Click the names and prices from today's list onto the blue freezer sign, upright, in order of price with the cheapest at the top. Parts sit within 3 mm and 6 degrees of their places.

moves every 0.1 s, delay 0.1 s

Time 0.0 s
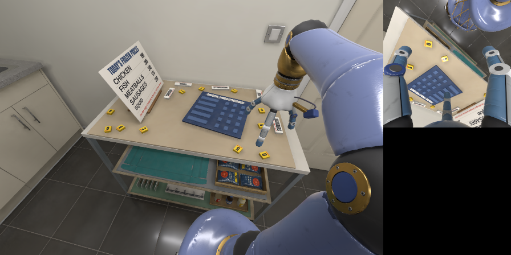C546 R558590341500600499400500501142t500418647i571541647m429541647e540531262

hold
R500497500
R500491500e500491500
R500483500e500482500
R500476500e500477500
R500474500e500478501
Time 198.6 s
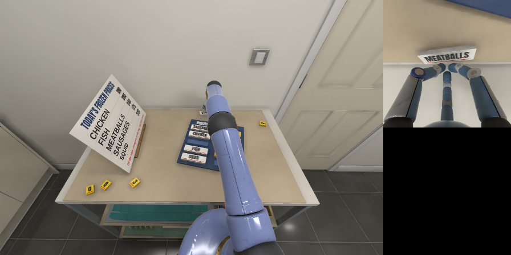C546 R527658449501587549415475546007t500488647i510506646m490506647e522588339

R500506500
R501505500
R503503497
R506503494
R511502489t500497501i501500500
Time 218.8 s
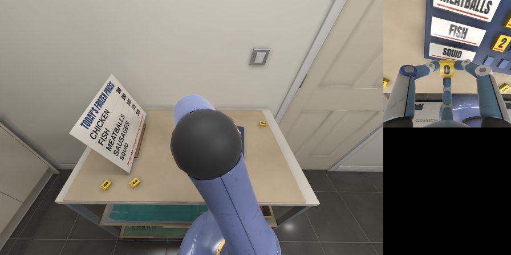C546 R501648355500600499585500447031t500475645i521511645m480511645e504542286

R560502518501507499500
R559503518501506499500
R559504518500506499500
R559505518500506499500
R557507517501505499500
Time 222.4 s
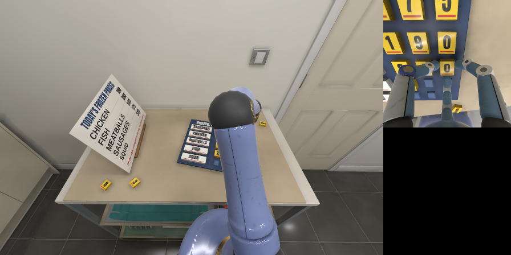C546 R557659371500600498573499432034t500475645i522512646m479512645e519553314

R520480521504467498500t500492501i508505501m491505501
R524484526504461498500t500493501m492505501e519502507
R526488528504458497500t500496501i505503501
R525492527504458495500t500498501
R524494525504458495500
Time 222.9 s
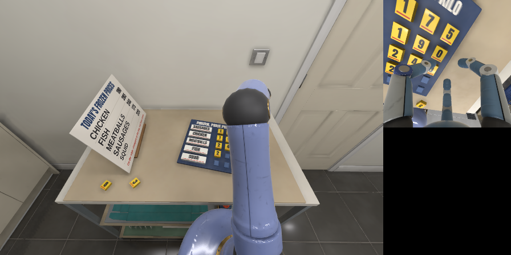C546 R567649383502600504599499485052t500466646i529516646m471517646e528553316

R523496524504457494500t500499500
R523497524504457493500m499500500
R522498523504458493500
R522499523503458492500
R523500523503458491500
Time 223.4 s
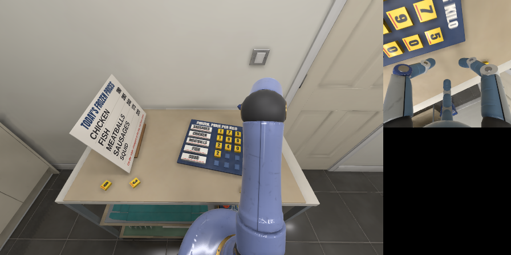C546 R580647396505599514580488558054t500465647i530517646m470517646e540556320

R523501523502458490500
R523501523502458489500
R524502524502458489500
R525504525502459488500
R527506526501459487500
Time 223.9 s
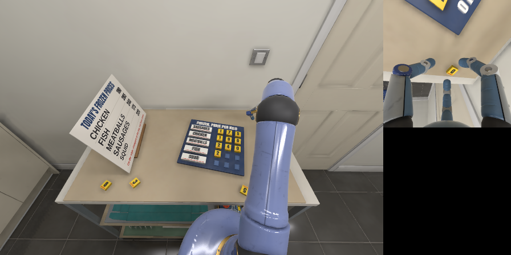C546 R592648409508597522514477596054t500465646i530517646m469517646e552564325

R528508527501460487500
R526512525501465488500
R522515522501471489500
R513514514501480492500
R507511507500489495500
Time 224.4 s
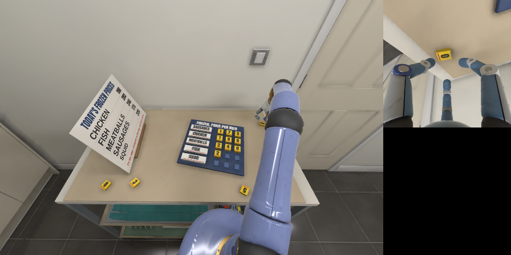C546 R605653422511595530446481582054t500465646i530517646m469517646e564579331

R502506502500495498500
R500503501
R500501500501499500500
R500500500
hold
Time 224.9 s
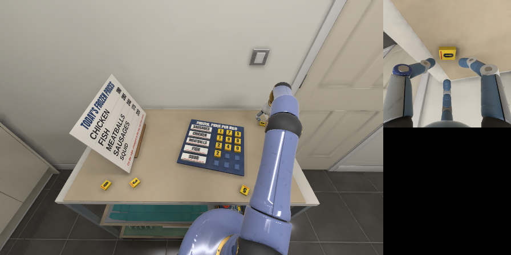C546 R607656424511594531436483575054t500465646i530517646m469517646e565583332

hold
R499507500
R499514500
R499516500
R500511501t500503500i498499500m502499500
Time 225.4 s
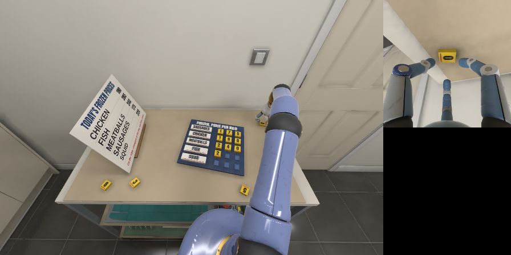C546 R607659424511594531436483575054t500465646i530517646m469517646e566583332

R500507500i496498499m503498499
R500505500t500506499i492496498m508496498
Rt500501500i499500500m501500500
hold
Rt500501500i500500501m500500501
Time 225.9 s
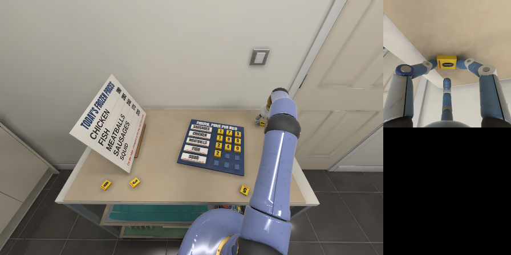C546 R607663424511594531436483575044t500469646i525514645m474515645e566585333

Rt500508501i494496501m506497501
Rt500503500i499499500m502499500
Rt500503499i495497499m504497499
Rt500505497i491494496m507496497
Rt500508497i489493495m509495496
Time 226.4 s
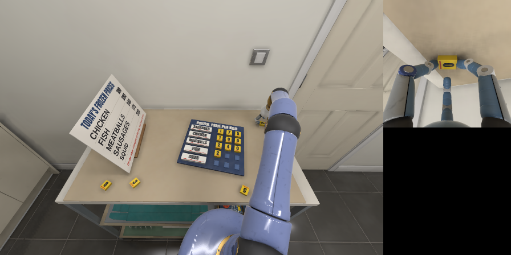C546 R607663424511594531436483575041t500472647i525515647m476514646e566585333

Ri492493496
Rt500509497i492491496m505497498
Ri494490497
hold
hold
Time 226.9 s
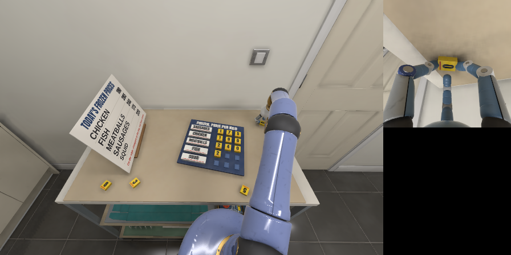C546 R607663424511594531436483575030t500473646i521515645m486508642e566585333

R500492500
R499484498500501500500
R494477491500505500500
R487475481500510500500i494489496
R477476468500516500500e466451482
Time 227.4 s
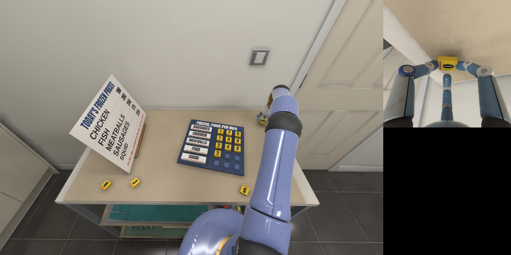C546 R606658423512594531439482577030t500473646i521515646m486508642e564580331

R469480457499521500500e456448477
R465485451499525500500
R465489449499527500500
R464493448499529500500i494488496
R464495449499531500500
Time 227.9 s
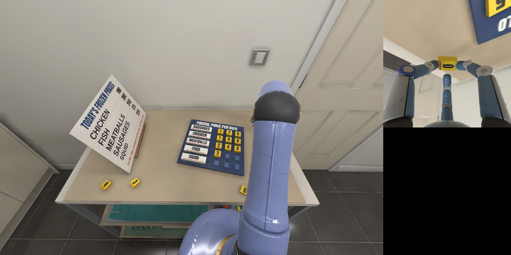C546 R591648401524594525472482594030t500473646i522515646m486508642e543555319

R463497448498532500500
R463498448498531500500
R463500449498530500500
R464503449498530500500
R464506449498528500500
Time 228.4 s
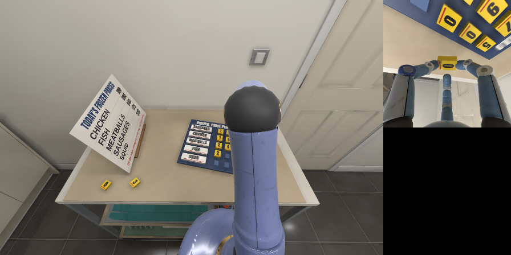C546 R572647373533594509525482595030t500473646i523514646m486508642e523544304

R465508450499526500500
R470511456499521500500
R476514465498516500500
R485513479498510501500
R492510490499506501500e491504502
